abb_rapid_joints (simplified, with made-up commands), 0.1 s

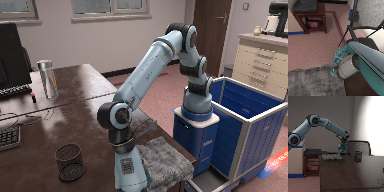R joints -26 46 -7 76 -153 -62 141, 882 421 26, -45 -12 -88, 45 83 -34, 28, tips 18 33 148, 28 78 149, 8 79 149, -12 48 78, -26 47 71. Camera 1109 771 558, -46 -77 -45, -86 51 0
MoveAbsJ [-25.8,46.4,-7.4,76.2,-152.7,-61.9,141.4], v10, fine, tool0;
g_MoveTo 28.0;
Set_thumb [17.8,32.9,147.9];
Set_index [28.4,78.5,149.2];
Set_middle [7.7,78.9,148.8];
Set_ring [-12.1,48.1,78.1];
Set_little [-25.5,46.8,71.2];

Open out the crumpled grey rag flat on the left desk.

MoveAbsJ [-25.7,45.7,-7.7,76.0,-152.2,-61.5,139.8], v50, fine, tool0;
g_MoveTo 33.2;
Set_thumb [17.8,29.9,147.9];
Set_index [28.3,81.5,149.2];
Set_middle [7.7,81.9,148.8];
Set_ring [-12.1,48.1,78.3];
Set_little [-25.2,46.8,71.2];
